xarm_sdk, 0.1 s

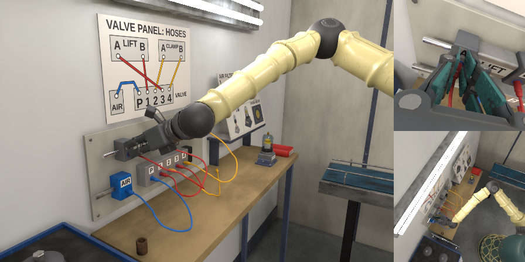R 923 -1 246, 90 -1 -44, 0 -100 1, 11. Camera 382 558 485, 50 -83 -24, -86 -51 0
arm.set_servo_cartesian([923.5, -0.7, 246.4, 178.9, -63.8, 0.8])
arm.set_gripper_position(81)

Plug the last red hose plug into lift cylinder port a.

arm.set_servo_cartesian([937.2, -2.3, 246.2, 179.2, -65.3, 0.5])
arm.set_gripper_position(3)
